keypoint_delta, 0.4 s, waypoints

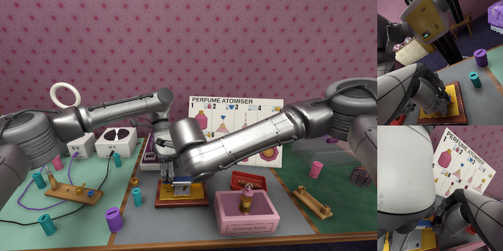R 32 408 452, -1 100 1, 46 0 89, 20, tips 15 31 135, 26 67 136, 7 68 135, -11 47 60. L -80 408 447, 0 100 -1, -38 1 92, 20, tips 15 -31 134, 26 -67 135, 7 -67 135, -11 -47 60. Base. Camera 1299, 0 45 90, 100 0 0

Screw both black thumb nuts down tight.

R500498501533501490469501505t499496500i500504499m500504500r500499500 L500499498474499482525499522t499503500i500497500m500496499r500501500 B500500500
